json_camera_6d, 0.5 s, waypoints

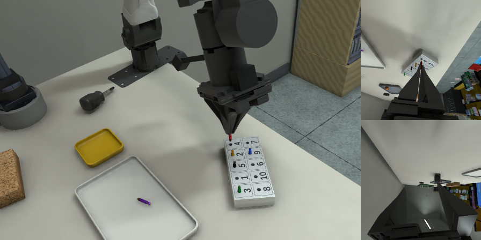R -385 172 367, 63 77 -6, 55 -39 74, 75. L 80 13 572, 27 90 34, 88 -37 29, 3. Camera 443, -11 -76 -65
{"right": {"position": [-0.385, 0.172, 0.367], "rotation": [-0.547, 0.502, 0.671, 0.546, -0.393, 0.739], "gripper": 0.075}, "left": {"position": [0.080, 0.013, 0.572], "rotation": [-0.385, -0.222, 0.896, 0.883, -0.372, 0.288], "gripper": 0.003}}

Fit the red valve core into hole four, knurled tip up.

{"right": {"position": [-0.385, 0.172, 0.367], "rotation": [-0.546, 0.502, 0.671, 0.546, -0.393, 0.739], "gripper": 0.075}, "left": {"position": [0.080, 0.015, 0.575], "rotation": [-0.384, -0.221, 0.896, 0.883, -0.371, 0.286], "gripper": 0.000}}
